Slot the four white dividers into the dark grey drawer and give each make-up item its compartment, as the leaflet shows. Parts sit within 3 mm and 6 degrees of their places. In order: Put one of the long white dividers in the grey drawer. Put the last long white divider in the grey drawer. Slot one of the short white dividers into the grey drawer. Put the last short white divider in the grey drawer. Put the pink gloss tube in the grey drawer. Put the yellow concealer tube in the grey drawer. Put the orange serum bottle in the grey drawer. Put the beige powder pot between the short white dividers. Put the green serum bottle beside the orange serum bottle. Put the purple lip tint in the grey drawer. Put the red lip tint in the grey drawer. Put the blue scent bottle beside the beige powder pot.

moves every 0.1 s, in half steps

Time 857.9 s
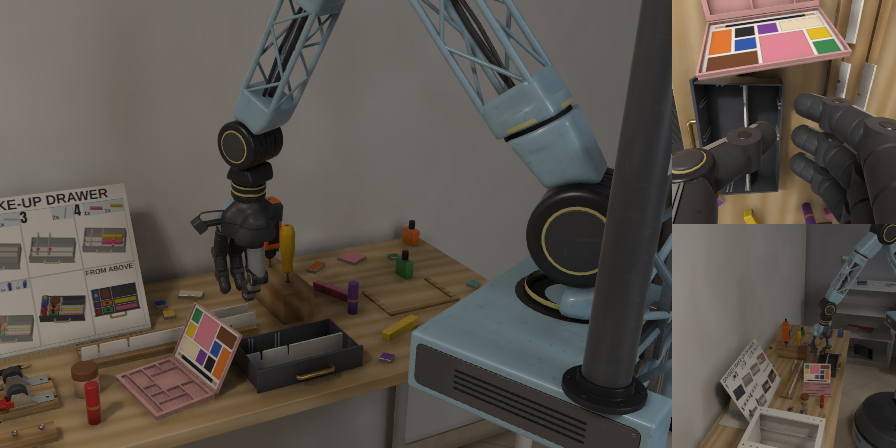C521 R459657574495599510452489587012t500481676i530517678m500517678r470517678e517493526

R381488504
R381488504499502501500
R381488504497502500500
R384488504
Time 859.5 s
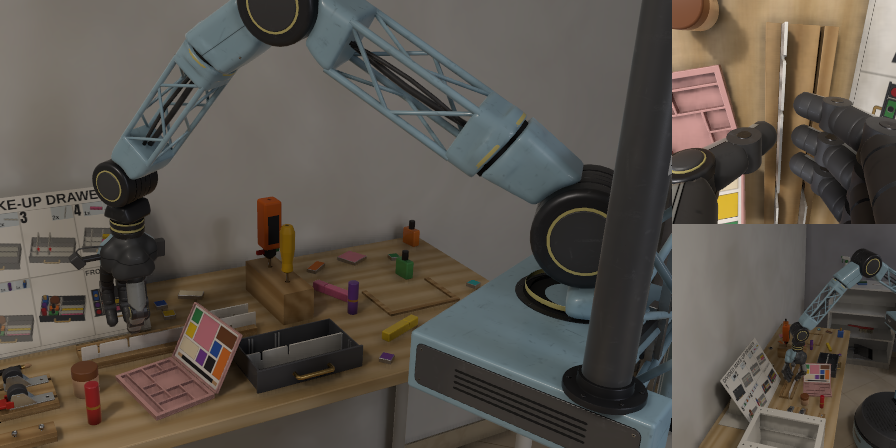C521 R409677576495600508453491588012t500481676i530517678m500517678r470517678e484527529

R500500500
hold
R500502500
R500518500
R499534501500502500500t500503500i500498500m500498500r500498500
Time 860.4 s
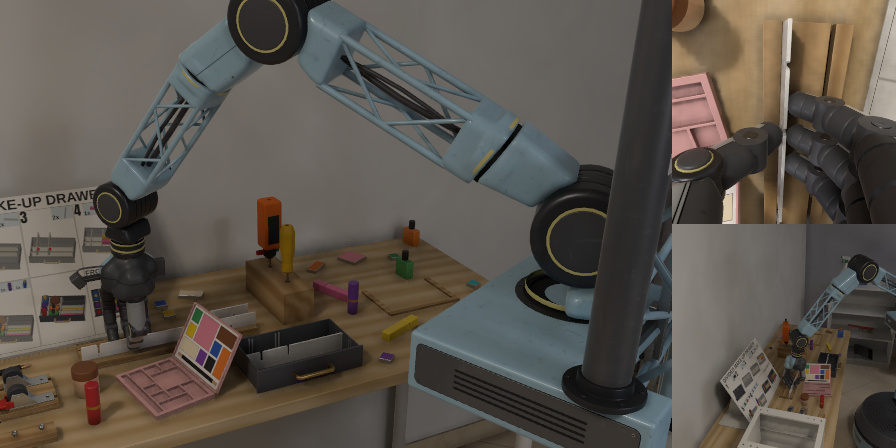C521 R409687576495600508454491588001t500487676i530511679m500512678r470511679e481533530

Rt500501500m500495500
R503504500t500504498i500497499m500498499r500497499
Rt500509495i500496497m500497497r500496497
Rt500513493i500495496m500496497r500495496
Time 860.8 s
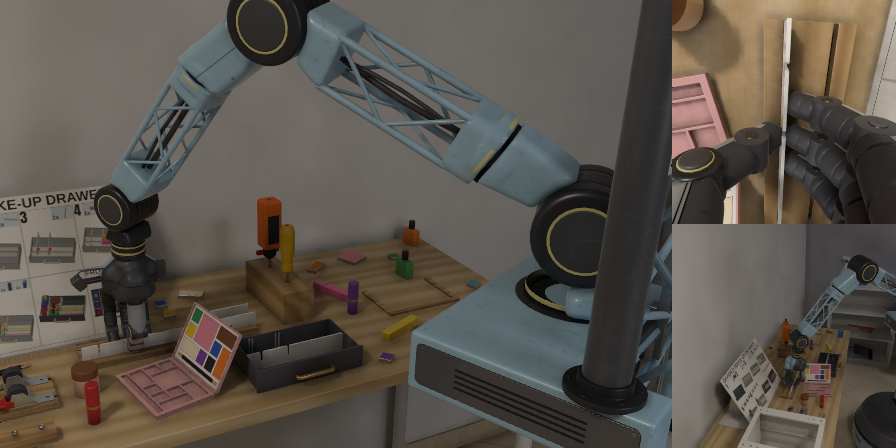C521 R409687576495600508454491588000t500488676i530510678m500510678r470510678e481534531

R500498500t500512494i500495497
R500480500t500512495i500494497m500495498r500493497
R500456500i500493498r500493498
R501426501
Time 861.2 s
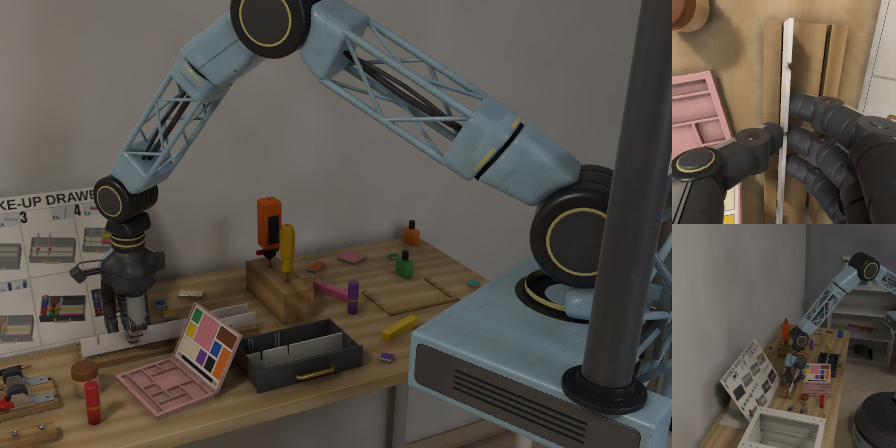C521 R409681576495600508454491588000t500489675i530510678m500510678r470510678e482531530

R506402500
R524394498
R546398494
R576422492
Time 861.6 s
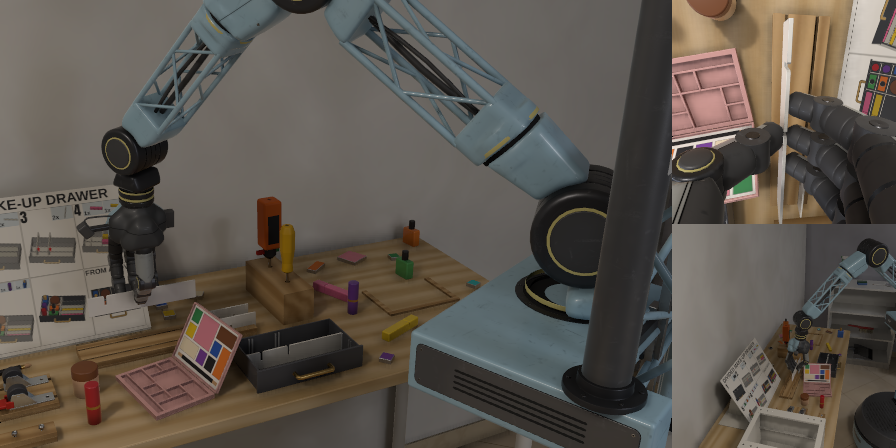C521 R416660575494600508454490588000t500489676i530510678m500510678r470510678e492516526

R601448488
R617470486
R623480486
R625484486
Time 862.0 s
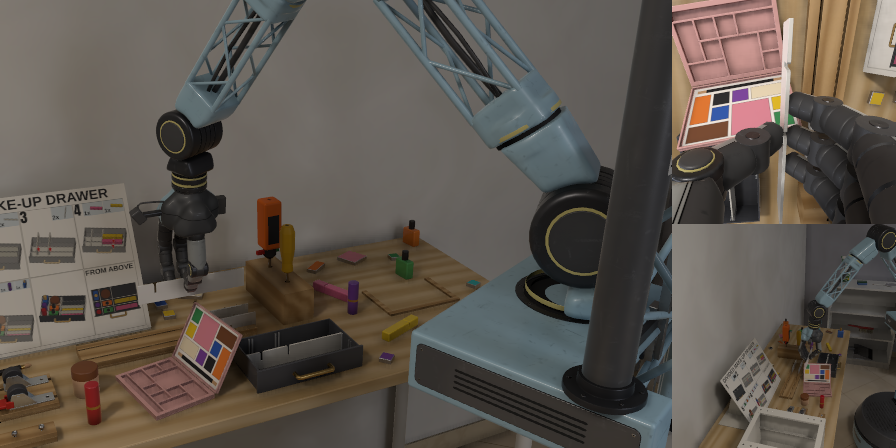C521 R437654573494599508454490588000t500489676i530510678m500510678r470510678e507500524

R627484484500498497500
R627484484
R625486486
R621492487
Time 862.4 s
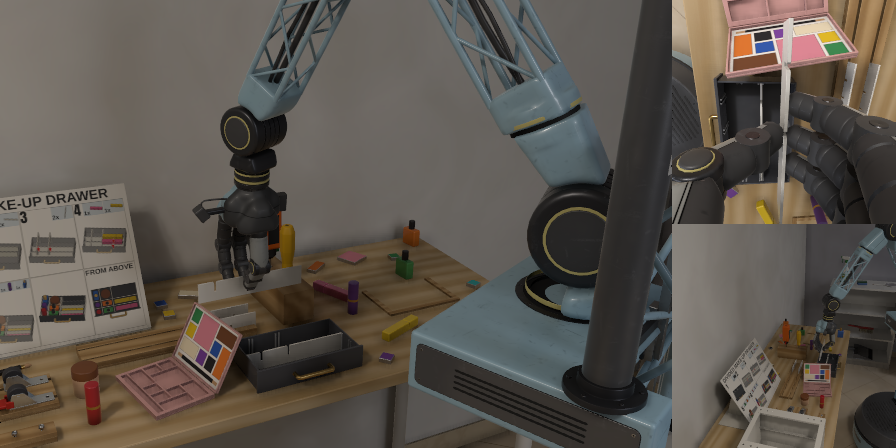C521 R464651569495599509453490588000t500489676i530510678m500510678r470510678e522489522

R616502488
R596526488
R573552492
R545574496
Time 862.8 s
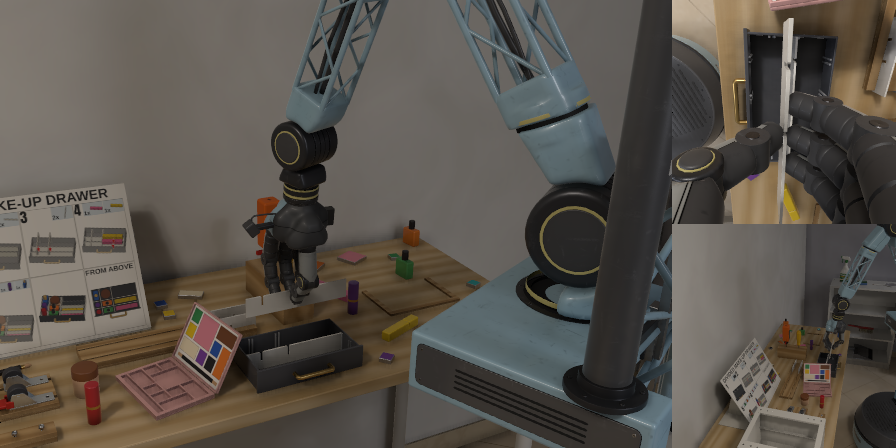C521 R486658567495600508453490588000t500489676i530510678m500510678r470510678e529485524

R523580496
R507572498
R503558500
R500538500
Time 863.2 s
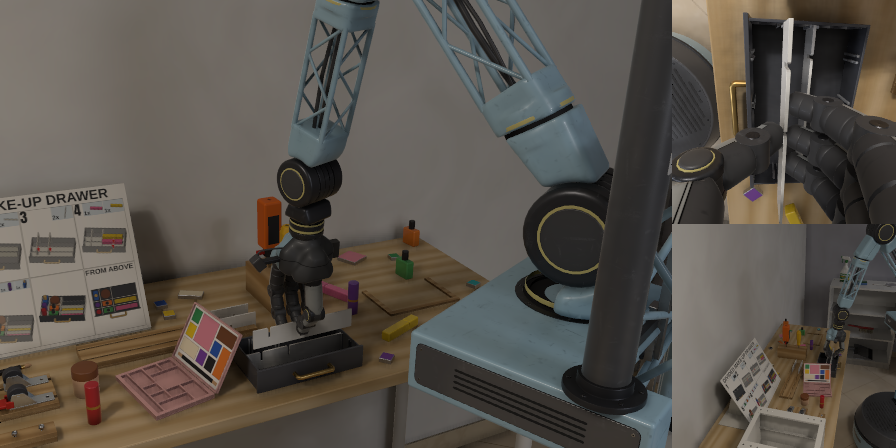C521 R488672567496600508453491588000t500489676i530510678m500510678r470510678e520494533

R500522500
R500510500
hold
hold
hold
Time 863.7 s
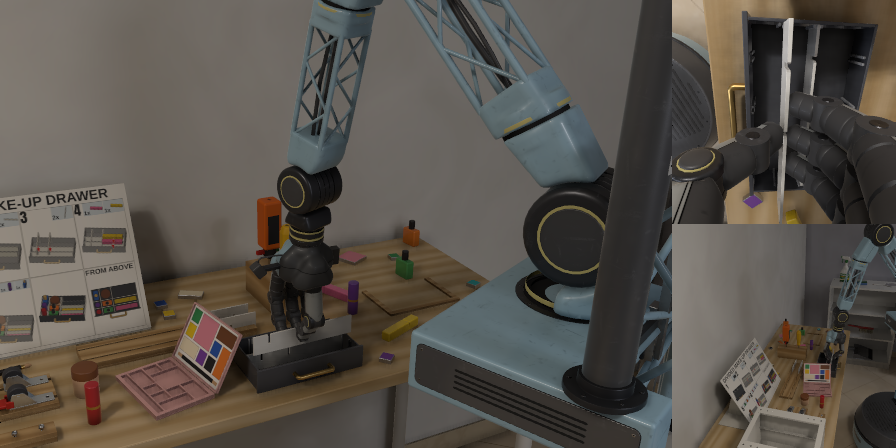C521 R488674567496600508453491588000t500489676i530510678m500510678r470510678e518496534

R500504500501500501500
R501508499503500503500
R501510499
R501510499
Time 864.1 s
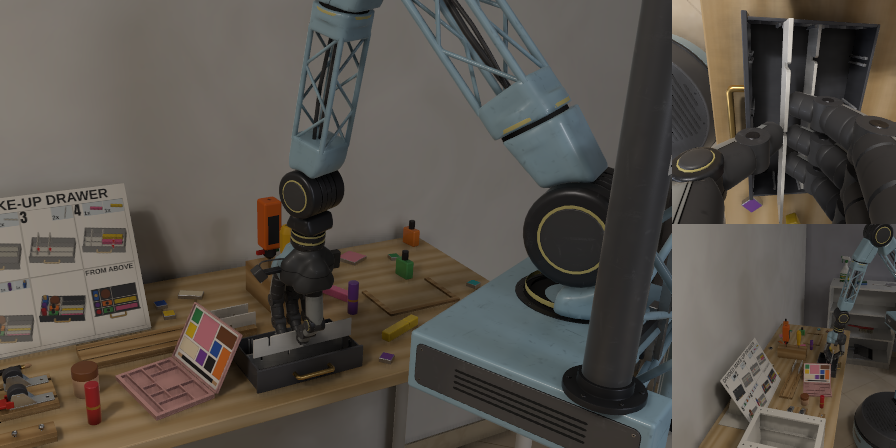C521 R488676566494599510453489588000t500489676i530510678m500510678r470510678e517497535

R500506500
hold
hold
R500500500
R500504500
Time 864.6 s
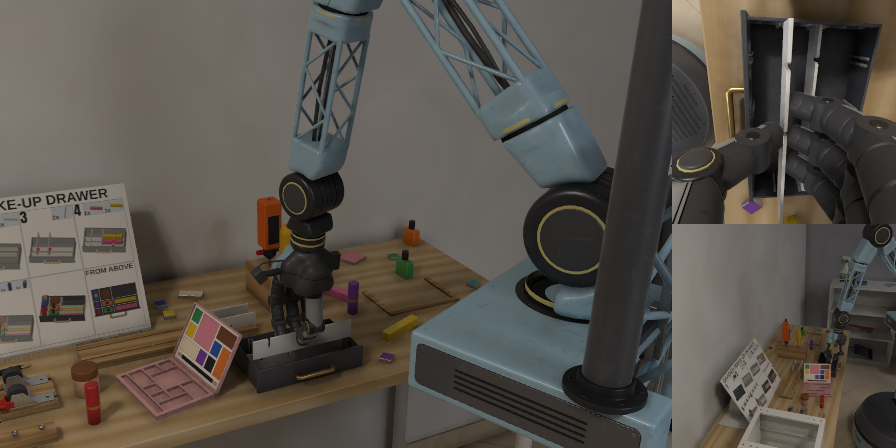C521 R488676566494599510453489588000t500489676i530510678m500510678r470510678e516497535

R500506500
R500506500
R500504500
R500504500
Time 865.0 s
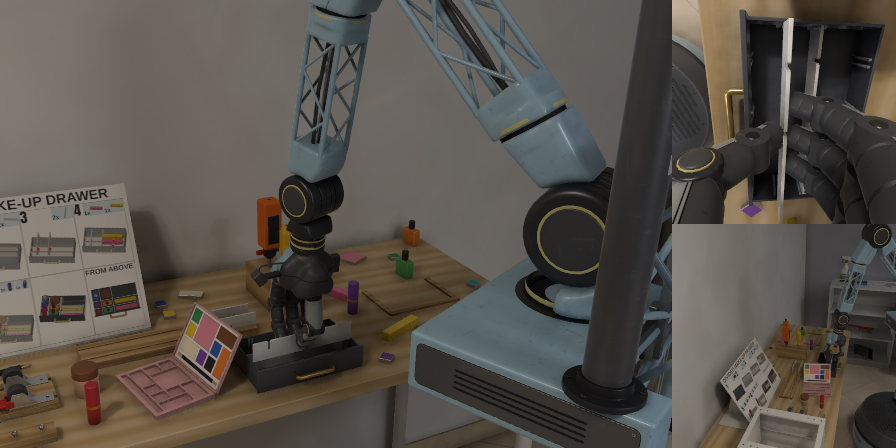C521 R488678566494599510453489588000t500489676i530510678m500510678r470510678e515498536

R500504500
R500504500
R500504500
R500504500
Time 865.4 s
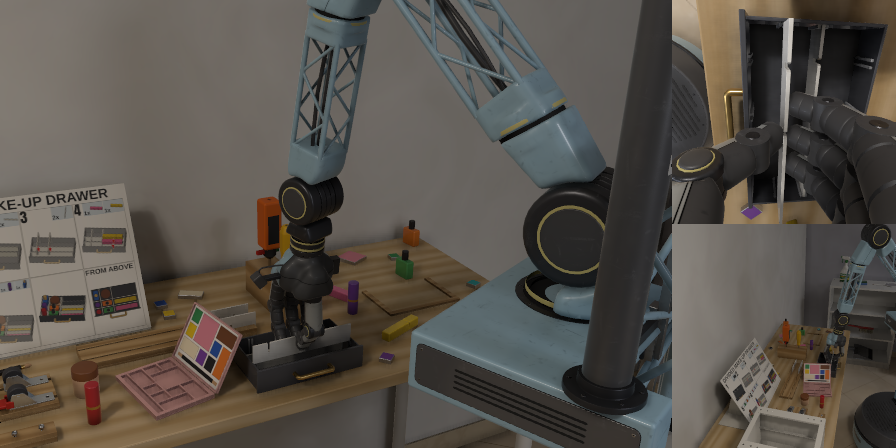C521 R488679566494599510453489588000t500489676i530510678m500510678r470510678e515499536

R500504500
R500506500
R500510500
R500512500
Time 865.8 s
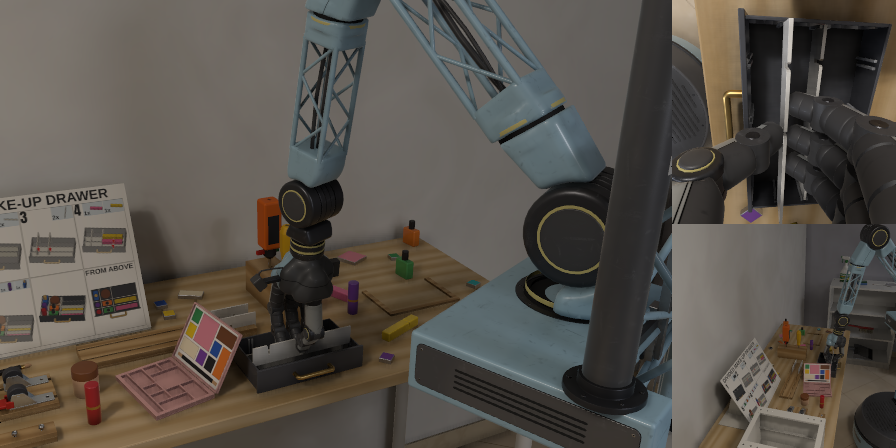C521 R488680566494599510453489588000t500489676i530510678m500510678r470510678e514500537

R500512500t500511496i500492497m500496499r500492497
R500510500
R500510500
R500506500
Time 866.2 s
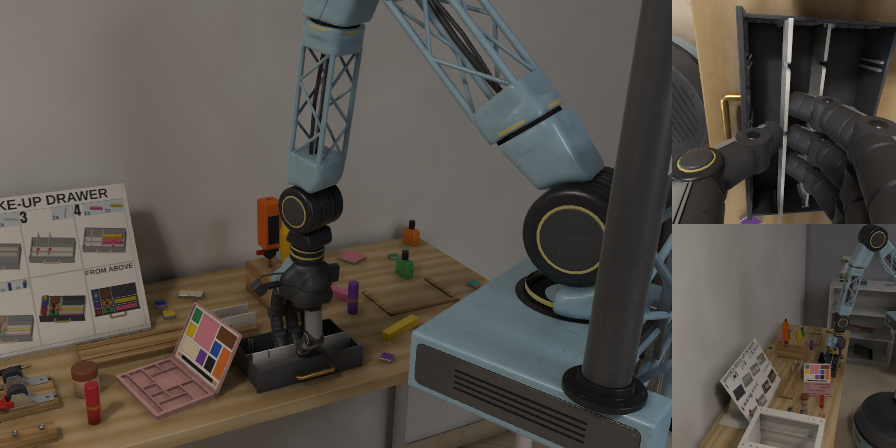C521 R488682566494599510453489588000t500489676i530510678m500510678r470510678e512502539

R500504500
hold
hold
hold
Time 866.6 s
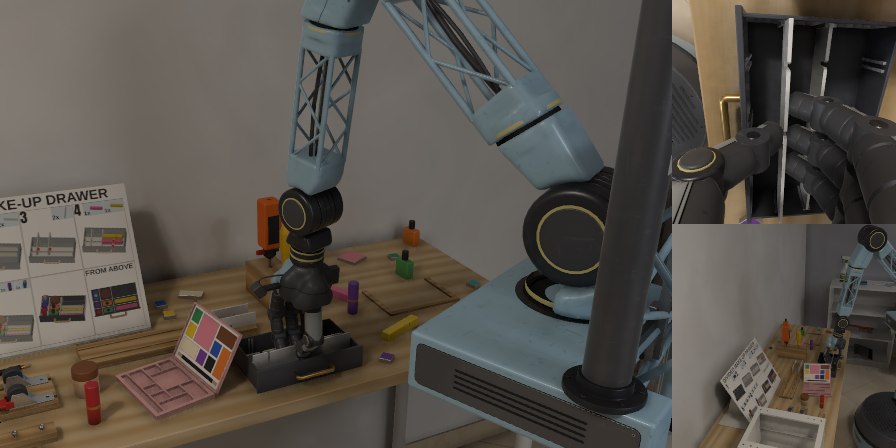C521 R488683566494599510453489588000t500489676i530510678m500510678r470510678e512502539

Rt500506497i500496498m500498499r500496498
Rt500501500i500499500m500499500r500499500
Rt500499500i500501500m500501500r500501500
Rt500499500m500501500
Ri500501500m500501500r500501500
Rt500499500i500501500m500502500r500501500
Rt500495500i500505500m500505500r500505500
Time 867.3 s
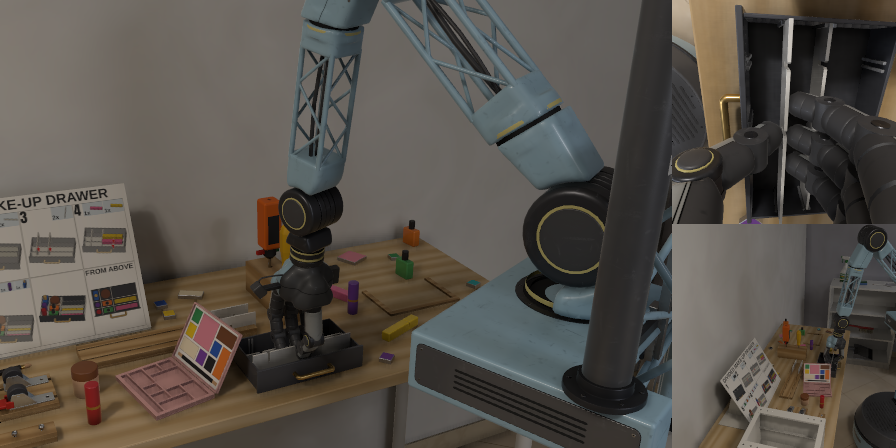C521 R488683566494599510453489588002t500486676i530511679m500512678r470512679e512502539

Rt500494499
Rt500496500m500503500r500503500
Rt500498500
hold
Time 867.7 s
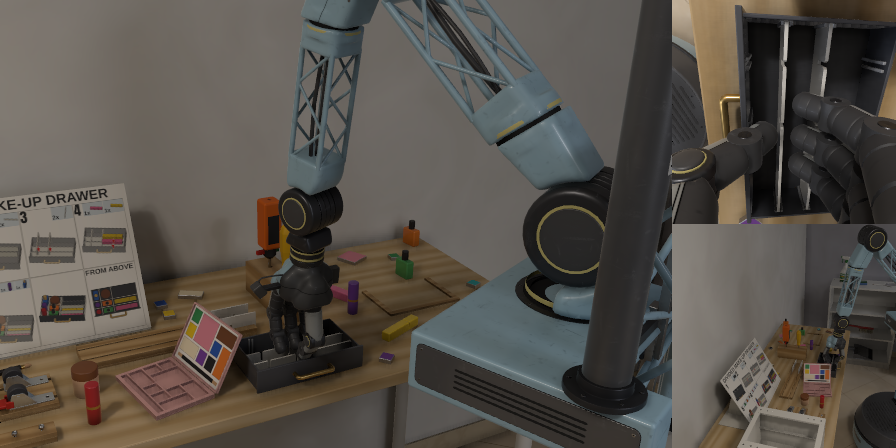C521 R488683566494599510453489588011t500482676i530516679m500516678r470516679e512502539

hold
hold
hold
hold
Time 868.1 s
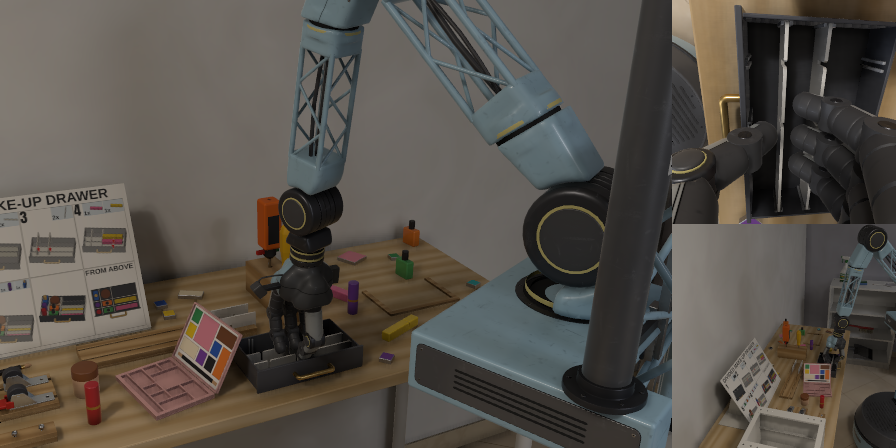C521 R488683566494599510453489588011t500482676i530516679m500516678r470516679e512502539

R500484500
R499466501t500499500m500501500r500501500
R488456510
R474460522
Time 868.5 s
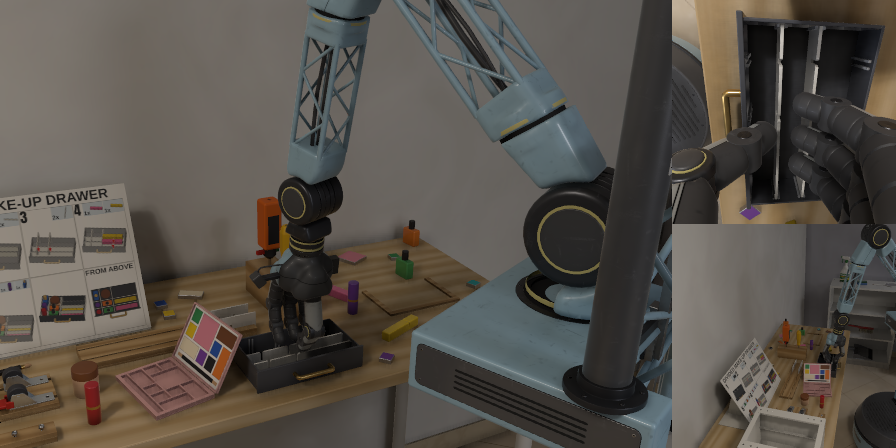C521 R487677567494599510453489588012t500481676i530516679m500516678r470516679e515498536

R452476540
R434490553
R419498564499500499500
R412500568
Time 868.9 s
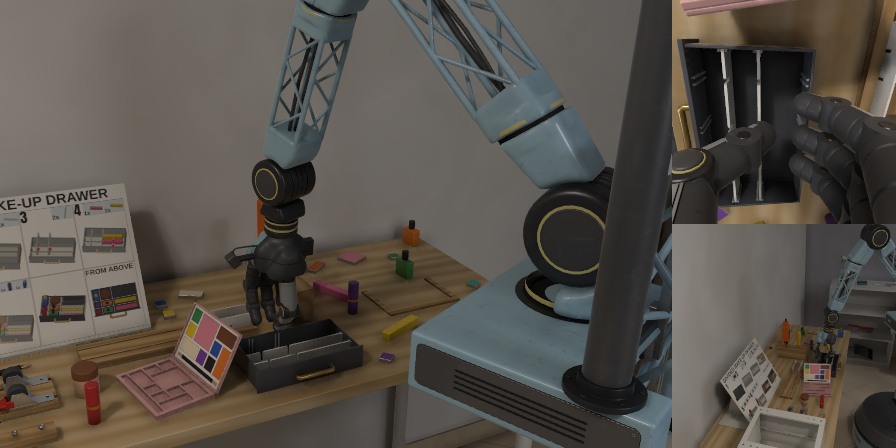C521 R474674578495599509453490588013t500481676i530516679m500517678r470517679e513500537

R416500567
R420500562
R431498553500502500500
R442500544
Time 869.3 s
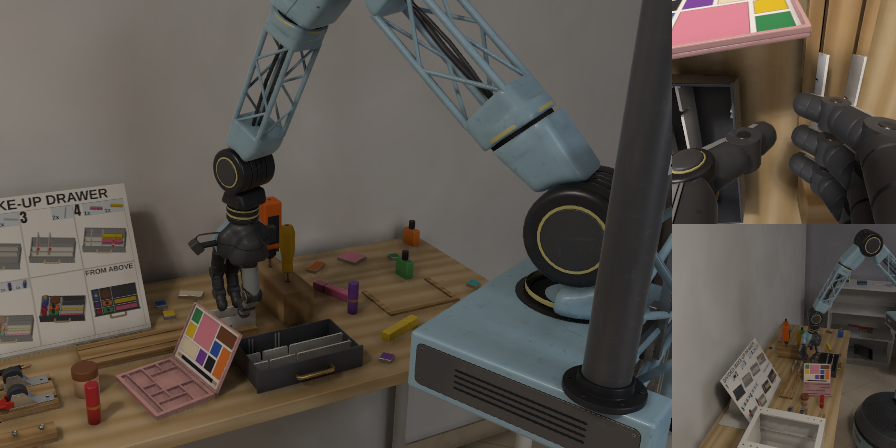C521 R457674591496600508453491588013t500481676i530516679m500517678r470517679e506508541

R456504535
R468508528
R484510515
R493510504
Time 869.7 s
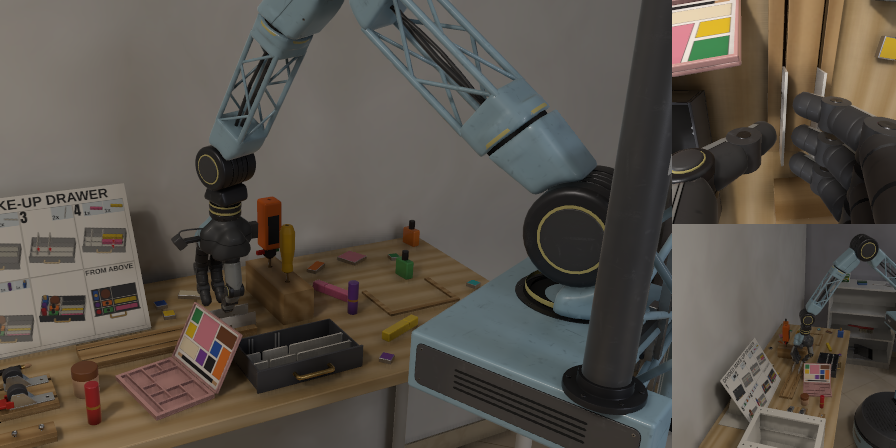C521 R449675597496600508454491588013t500481676i530516679m500517678r470517679e503513544

R499506501
hold
hold
R501500499
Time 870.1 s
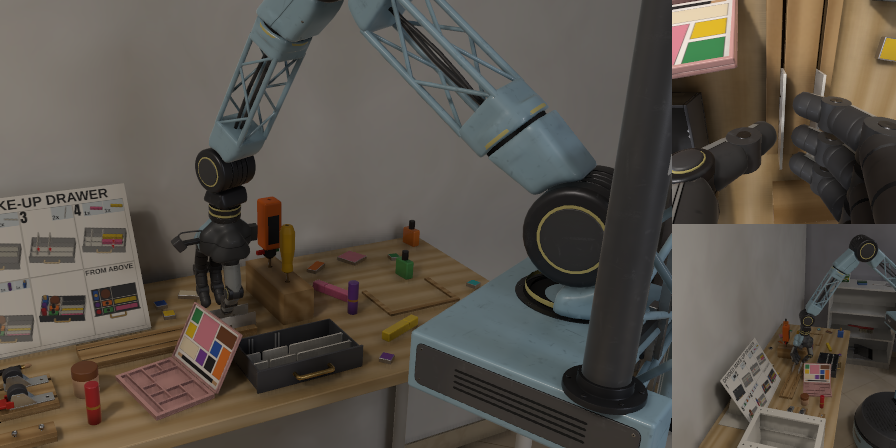C521 R449676597496600508454491588013t500481676i530516679m500517678r470517679e502514544

hold
hold
R499516501
R496534502t500503500i500497500m500498500r500497500
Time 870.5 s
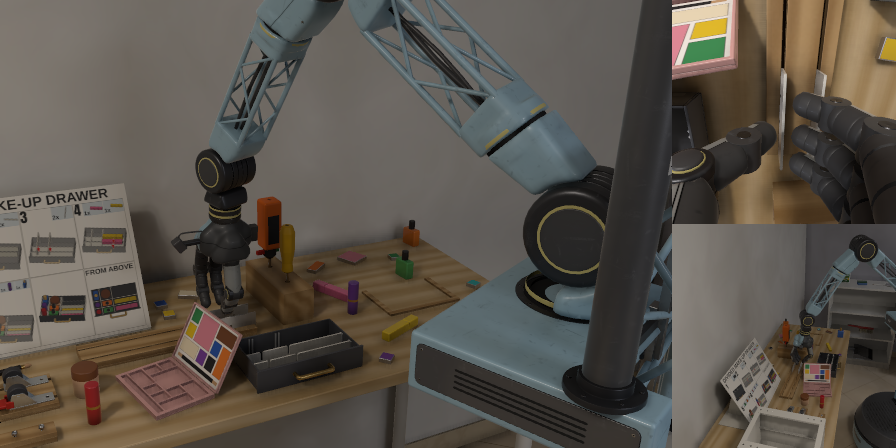C521 R449677597495600509454490588013t500481676i530516679m500517678r470517679e502515545

R496544502t500506500i500493500m500494500r500494500
R499538501
R500528500t500506499i500493499m500494499r500494499
R500520500t500506499i500495499m500494499r500494499
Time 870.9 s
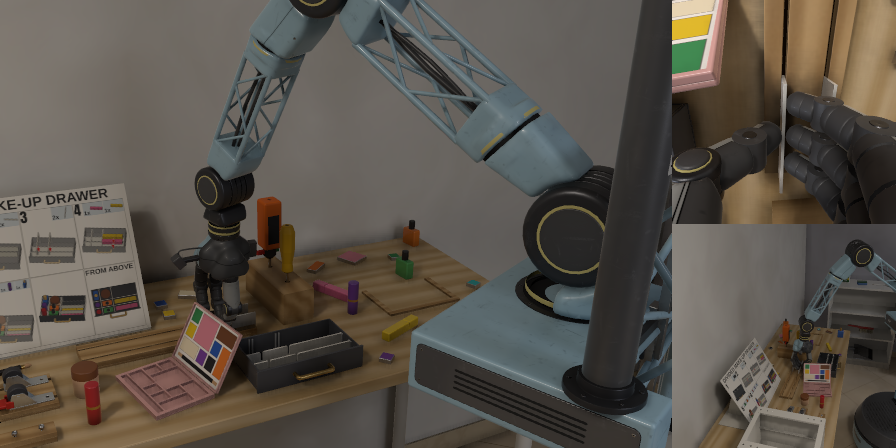C521 R449685597496600508454490588002t500486676i530510679m500511678r470511679e498520547

Rt500503499i500497499m500499499r500498499
R501504499t500506497i500496498m500498499r500497498
Rt500510495i500494497m500496498r500495497
Rt500511495i500493497m500495498r500494498
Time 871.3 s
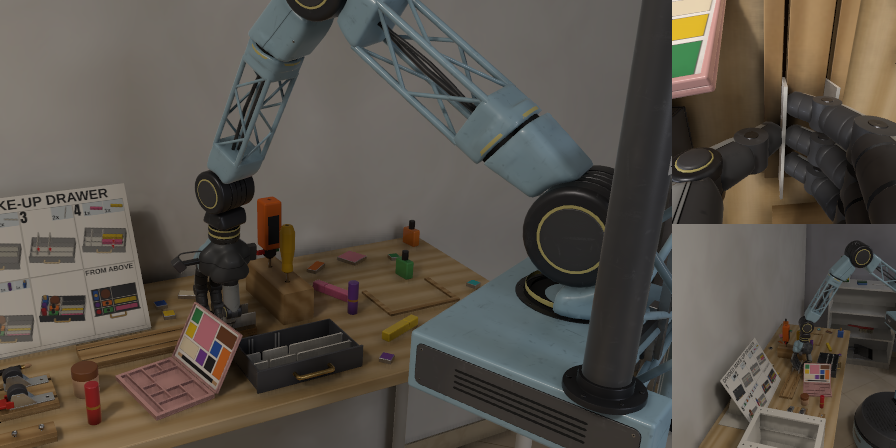C521 R449687597495600509454490588000t500487676i530509678m500510678r470510678e498521548

R500498500r500494498
R500480500
R501460499500498500500
R507436496500492500500
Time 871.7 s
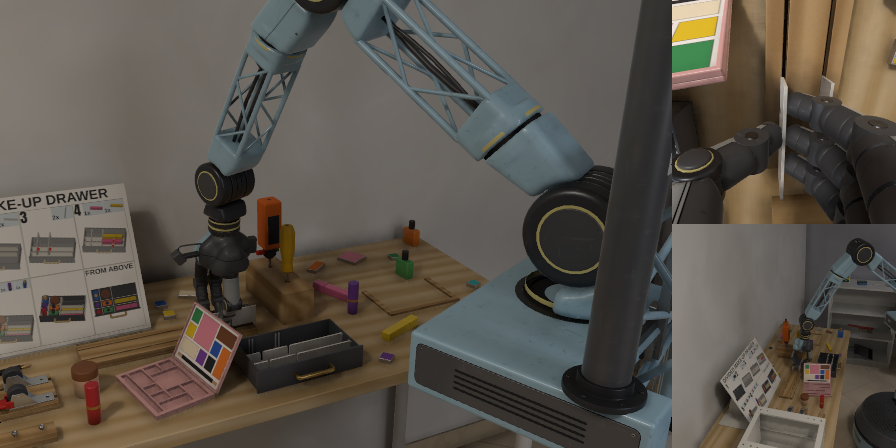C521 R449681597495600508453490588000t500488675i530509678m500510677r470510678e500518547

R514424491499484499500e548446493
R525436482499470499500
R539460473497454497500
R548482463497438497500
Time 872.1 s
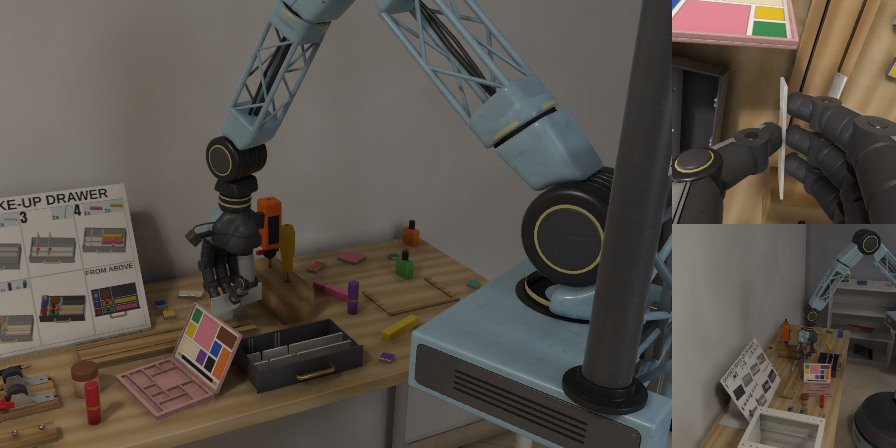C521 R454670593494600507435491576000t500488675i530509678m500510677r470510678e511507546

R555496458497430497500
R561500455499426499500
R561500455499426499500
R559500454497426500500
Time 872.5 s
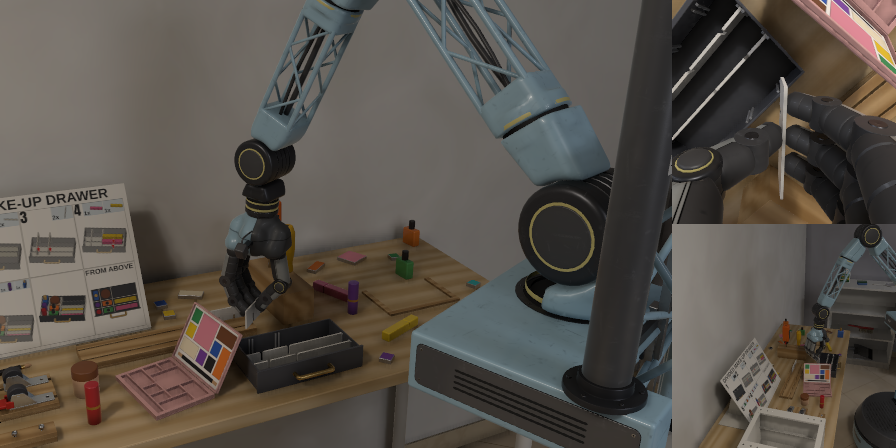C521 R468669582493600502403493525000t500488675i530509678m500510677r470510678e523501551

R558502456497426500500
R557502460497430500500
R552502461499436501500
R544500467499444501500
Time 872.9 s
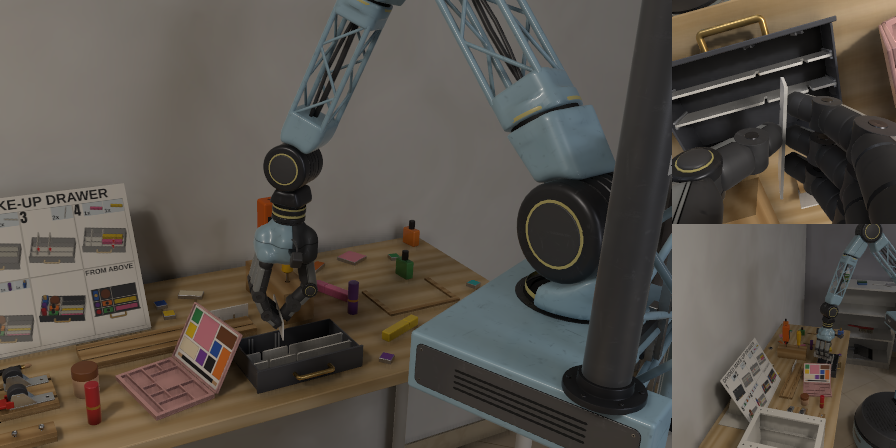C521 R478670575492600498402492480000t500488675i530509678m500510677r470510678e534498557

R537502472499454501500
R528508479499466501500
R519514485499476501500
R511516491499488501500
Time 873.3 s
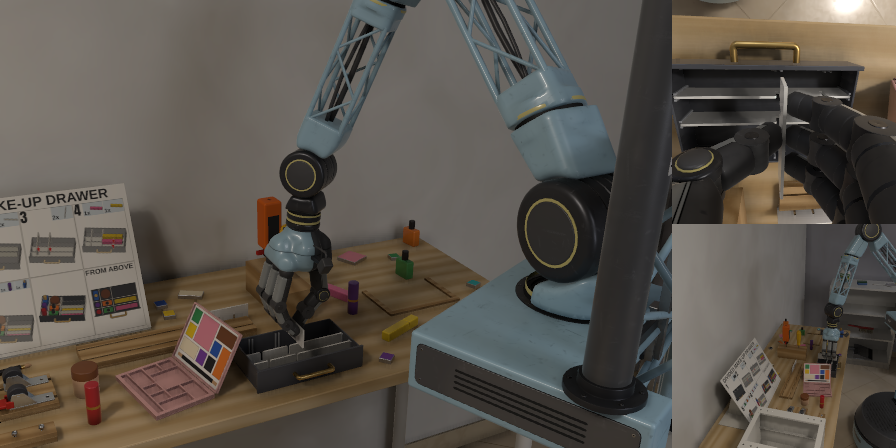C521 R485672569491600495412490453000t500488675i530509678m500510677r470510678e539498560

R504516498
R500512500
hold
R500500500
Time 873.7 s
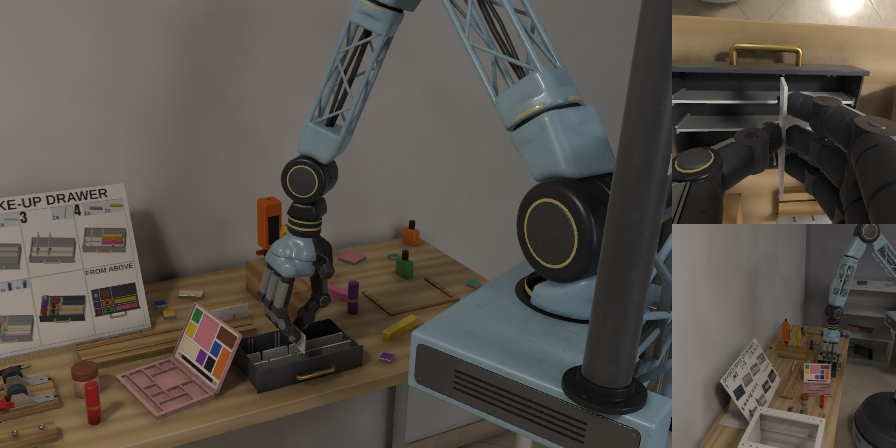C521 R485674569491599495412490453000t500488675i530509678m500510677r470510678e538499561

hold
hold
R500504500
R500506500
R500508500499502499500
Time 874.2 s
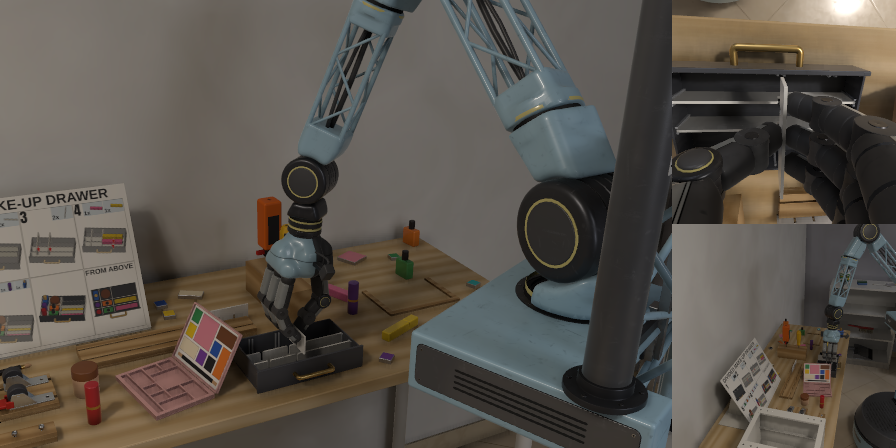C521 R485674569491599495412490453000t500488675i530509678m500510677r470510678e537500562

R500506500
hold
hold
R500500500
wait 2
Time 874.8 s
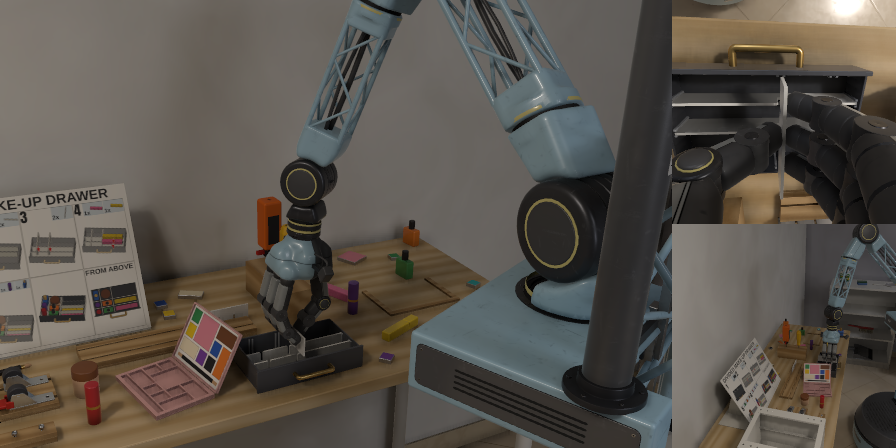C521 R485675569492600495412490454000t500488675i530509678m500510677r470510678e537501562

R500502500
R501506501
R501506501
R500504500
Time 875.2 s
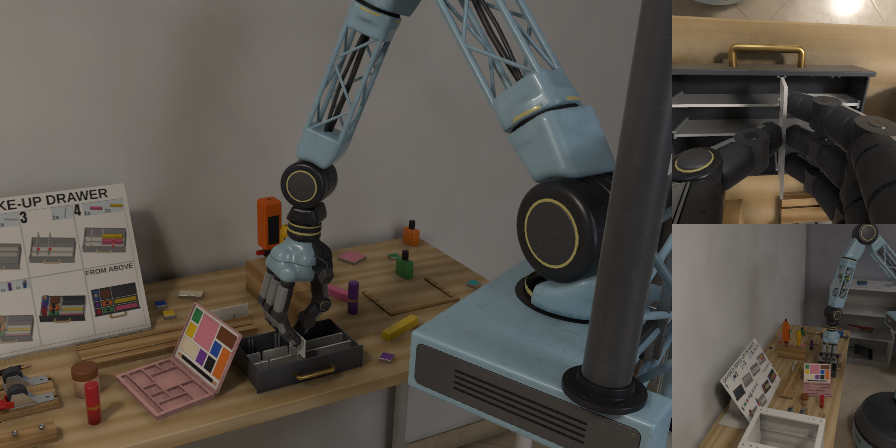C521 R485676570492600495412490454000t500488675i530509678m500510677r470510678e536501563

R500504500
R500504500
R500504500
R500504500
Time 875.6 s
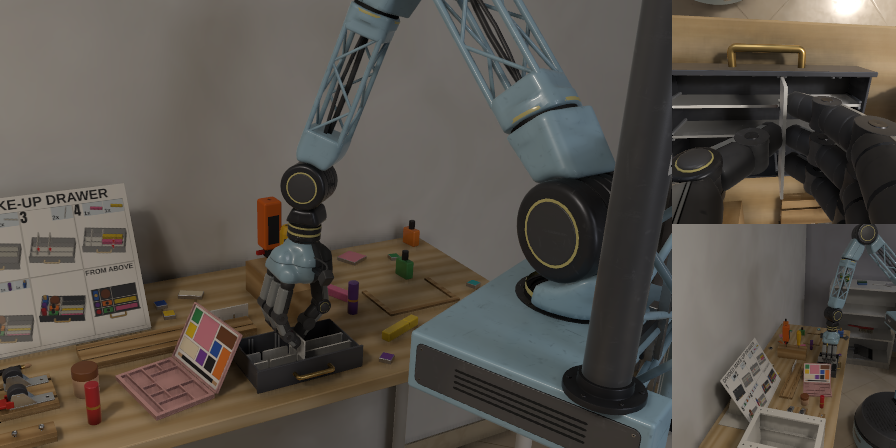C521 R485677570492600495412490454000t500488675i530509678m500510677r470510678e536502563

R500506500
R500506500
R500504500
R500504500
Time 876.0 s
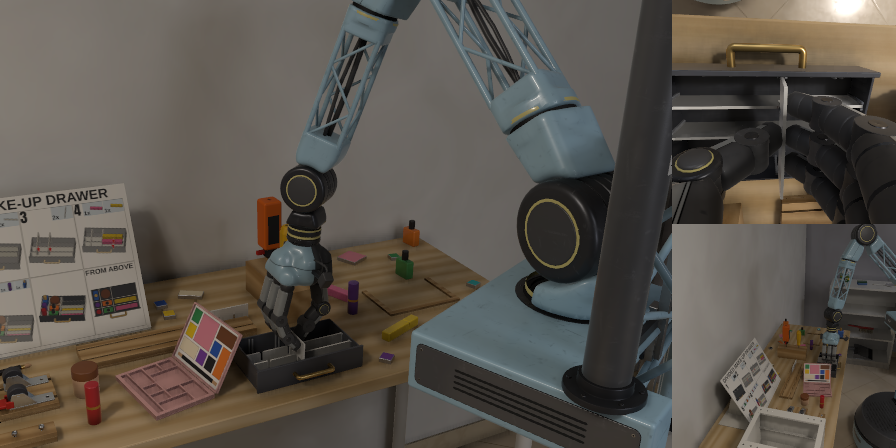C521 R485678570492600495412490454000t500488675i530509678m500510677r470510678e535503564

R500508500
R500510500
R500510500
R500510500
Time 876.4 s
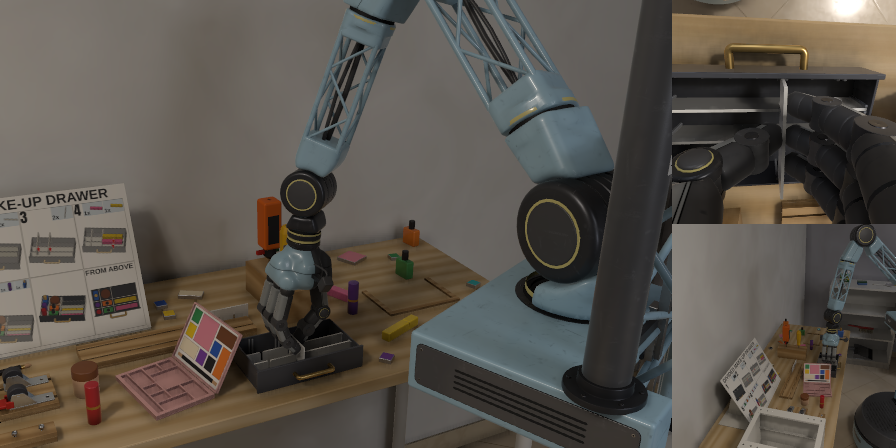C521 R485680570492600495412490454000t500488675i530509678m500510677r470510678e533504564

R500510500
R500512500
R501512499
R500512500
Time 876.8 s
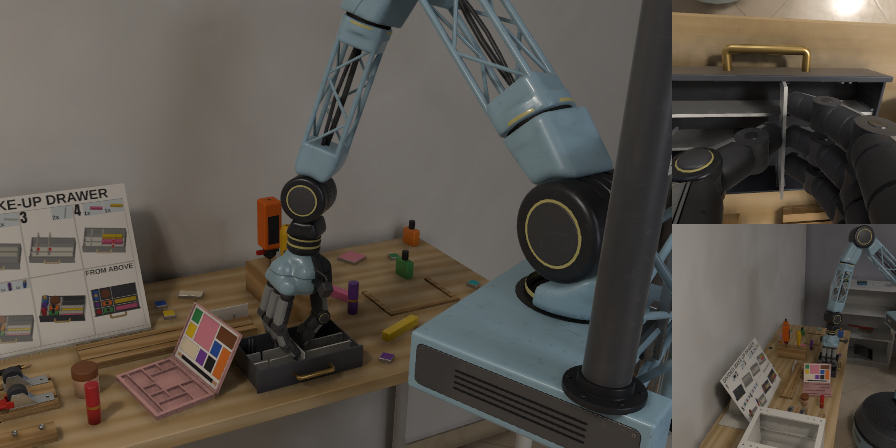C521 R485683570492600495412490454000t500488675i530509678m500510677r470510678e531506565

R500510500
R500510500
R500510500
R500510500
